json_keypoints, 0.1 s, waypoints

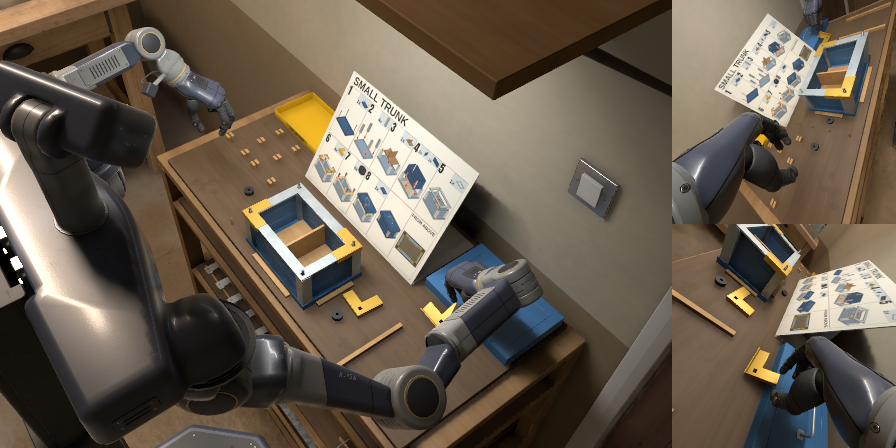R 618 -183 87, 9 -1 -100, 7 100 0, 16, tips 15 23 125, 15 65 125, 6 44 74, -10 40 66, -21 39 60. L 415 452 218, 0 0 -100, -76 65 0, 33, tips 15 -22 124, 24 -70 125, 6 -71 125, -10 -40 66, -21 -39 60. Base. Camera -33 -646 1222, 38 53 -76, 81 -59 0
{"right": {"points": [607.9, -182.6, 206.2, 616.9, -201.4, 86.6, 619.5, -165.1, 86.7], "thumb": [15.0, 23.2, 124.5], "index": [15.3, 65.2, 125.5], "middle": [5.8, 43.8, 73.8], "ring": [-10.2, 40.0, 66.2], "little": [-21.4, 38.7, 59.6]}, "left": {"points": [415.7, 452.7, 337.9, 395.3, 469.4, 217.9, 435.7, 435.2, 217.9], "thumb": [14.6, -22.5, 124.4], "index": [24.1, -70.3, 125.2], "middle": [6.1, -70.6, 124.7], "ring": [-9.7, -40.0, 66.0], "little": [-21.5, -39.0, 59.5]}, "base": [0.0, 0.0, 0.000]}

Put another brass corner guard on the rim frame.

{"right": {"points": [607.2, -181.5, 205.6, 616.4, -196.5, 86.0, 618.4, -167.7, 86.0], "thumb": [15.0, 28.5, 124.4], "index": [15.4, 60.6, 125.0], "middle": [5.7, 44.0, 73.9], "ring": [-10.3, 40.1, 66.0], "little": [-20.9, 38.7, 60.0]}, "left": {"points": [415.8, 452.7, 337.9, 395.2, 469.5, 217.9, 435.8, 435.1, 217.9], "thumb": [14.7, -22.3, 124.4], "index": [24.1, -70.4, 125.2], "middle": [6.1, -70.0, 124.6], "ring": [-9.8, -40.0, 65.9], "little": [-21.3, -38.9, 59.6]}, "base": [0.5, -0.3, 0.000]}
